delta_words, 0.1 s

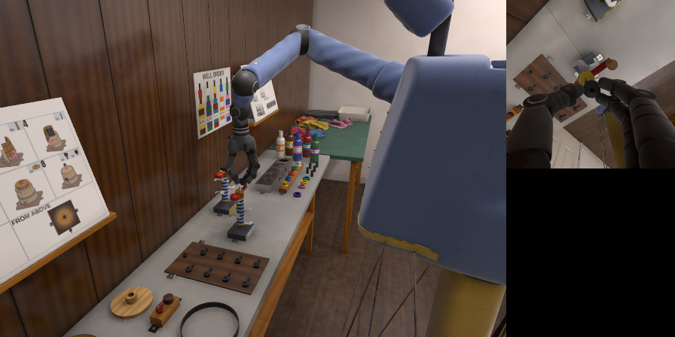R -48 488 1152, 0 100 1, 87 -1 49, 21, tips 0 -23 176, 15 22 178, -15 20 178. Base. Camera 736, 0 36 93, 100 1 0

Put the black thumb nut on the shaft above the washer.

R left 12 down 7 near 3 tipaway 1 close 14t500509497i500491497m500494498 B500500500
